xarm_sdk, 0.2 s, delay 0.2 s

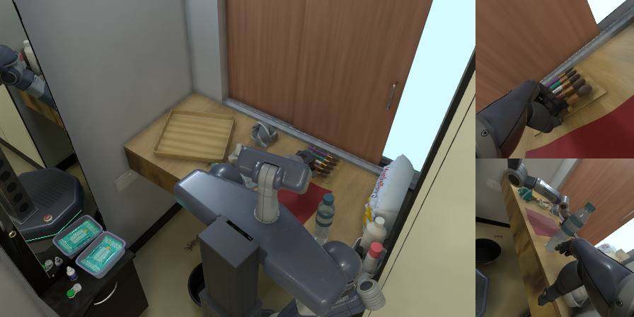R 248 -151 903, 18 25 -95, 54 78 31, 96, tips 15 -12 123, 21 106 124, 4 106 125, -13 107 122, -28 104 102. L 642 254 823, 31 3 -95, -94 -11 -31, 21, tips 15 -29 124, 21 -65 125, 4 -65 125, -12 -66 122, -28 -68 109. Base. Camera -515 -427 2235, 50 49 -72, 69 -73 -1
right.set_servo_cartesian([248.1, -151.5, 902.7, 162.0, 0.0, 145.1])
right.set_gripper_position(850)
right.move_thumb(14.9, -12.0, 123.1)
right.move_index(21.1, 105.6, 124.2)
right.move_middle(4.0, 106.3, 125.3)
right.move_ring(-12.5, 106.7, 121.6)
right.move_little(-28.1, 104.4, 102.2)
left.set_servo_cartesian([642.3, 254.1, 823.3, -162.0, 0.0, -83.5])
left.set_gripper_position(183)
left.move_thumb(15.0, -29.0, 124.5)
left.move_index(21.0, -64.6, 125.3)
left.move_middle(4.1, -64.8, 125.2)
left.move_ring(-12.4, -65.6, 121.6)
left.move_little(-27.6, -67.6, 109.4)
base.move(0.0, 0.0, 0.0)

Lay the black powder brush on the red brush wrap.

right.set_servo_cartesian([248.0, -151.3, 902.7, 162.0, 0.0, 145.1])
left.set_servo_cartesian([645.2, 254.6, 823.5, -162.0, 0.0, -83.5])
left.set_gripper_position(112)
left.move_thumb(15.0, -34.1, 124.0)
left.move_index(21.0, -60.4, 125.3)
left.move_middle(4.1, -60.7, 125.2)
left.move_ring(-12.4, -60.0, 121.6)
left.move_little(-27.7, -60.6, 109.4)
base.move(0.1, 0.0, 0.0)
